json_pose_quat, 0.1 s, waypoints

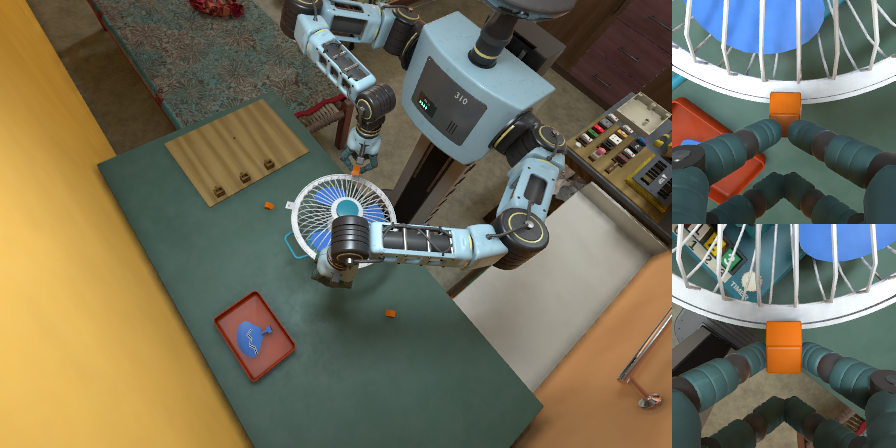R 329 -50 236, 0 0 -100, 65 -76 0, 12, tips 19 -14 130, 19 14 130, -19 5 128, -19 -5 128. L 585 166 238, 3 -3 -100, -65 76 -4, 2, tips 18 10 129, 19 -9 129, -19 -5 128, -19 5 128. Base. Camera 776 299 971, -34 -28 -89, -79 60 11
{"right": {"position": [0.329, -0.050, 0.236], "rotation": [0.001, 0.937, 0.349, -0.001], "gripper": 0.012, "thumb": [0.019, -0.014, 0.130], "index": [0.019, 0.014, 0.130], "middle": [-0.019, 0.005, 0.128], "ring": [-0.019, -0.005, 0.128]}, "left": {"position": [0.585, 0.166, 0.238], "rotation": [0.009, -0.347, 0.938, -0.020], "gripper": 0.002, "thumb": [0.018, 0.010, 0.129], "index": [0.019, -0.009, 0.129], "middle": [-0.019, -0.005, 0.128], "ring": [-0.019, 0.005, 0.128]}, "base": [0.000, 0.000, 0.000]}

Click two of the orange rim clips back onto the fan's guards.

{"right": {"position": [0.329, -0.050, 0.230], "rotation": [0.002, 0.938, 0.348, -0.001], "gripper": 0.000, "thumb": [0.019, 0.011, 0.117], "index": [0.019, -0.026, 0.101], "middle": [-0.019, -0.025, 0.105], "ring": [-0.019, 0.025, 0.105]}, "left": {"position": [0.585, 0.168, 0.237], "rotation": [0.008, -0.343, 0.939, -0.016], "gripper": 0.000, "thumb": [0.018, -0.017, 0.112], "index": [0.019, 0.030, 0.097], "middle": [-0.019, 0.029, 0.098], "ring": [-0.019, -0.030, 0.098]}, "base": [0.000, 0.001, 0.000]}
